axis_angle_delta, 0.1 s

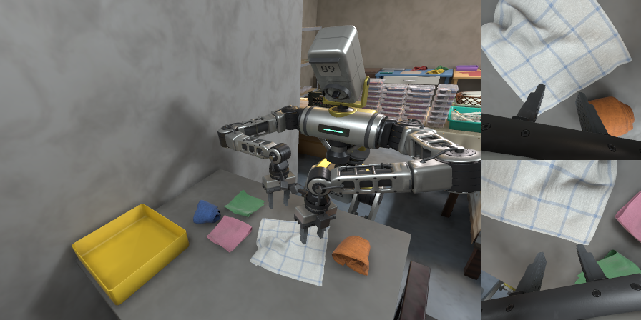R 356 -81 77, 3 -1 -100, 85 -52 3, 50. L 433 95 82, -2 -6 -100, -89 46 -1, 50. Base. Camera 943 330 637, -63 -63 -45, -68 73 -8

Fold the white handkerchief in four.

right position: -0.6 0.9 0.0; rotation: 0.02 0.12 -0.99 5.1
left position: 1.8 -0.5 0.0; rotation: 0.12 -0.11 -0.99 6.5
base: 0.0 0.0 0.0
